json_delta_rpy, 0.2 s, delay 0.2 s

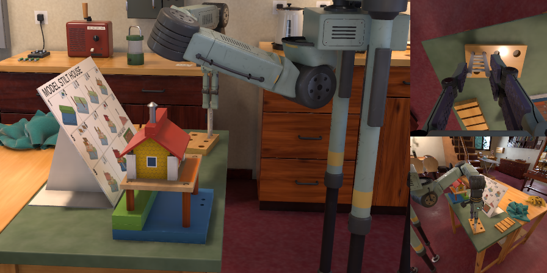R 450 -238 132, 0 0 -100, 27 96 0, 34. Base. Camera 485 1316 510, -1 -95 -30, -100 1 1

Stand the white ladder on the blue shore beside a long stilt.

{"arm": {"position": {"x": 1.4, "y": 40.6, "z": 13.3}, "rotation": {"roll": -0.1, "pitch": -0.1, "yaw": 1.0}, "grip": 0.21}}
